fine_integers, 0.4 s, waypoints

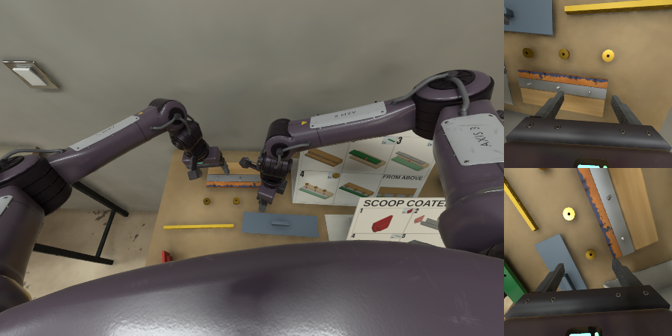R 390 -100 915, 0 4 -100, 87 -49 -2, 90. L 498 73 924, -3 -19 -98, 17 97 -19, 90. Base. Head -8 60. Camera 124 -10 1584, 49 -7 -87, -14 -99 0
39036,-9956,91509,-26810,-15679,-387,9042,49804,7303,92361,-2728,-30988,3014,8960,0,0,0,-1416,10477

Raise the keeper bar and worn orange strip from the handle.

39186,-10151,91680,-30530,-2590,-208,9041,50083,7094,92426,-2391,-30971,3237,8958,-4,8,-4,-1439,10470
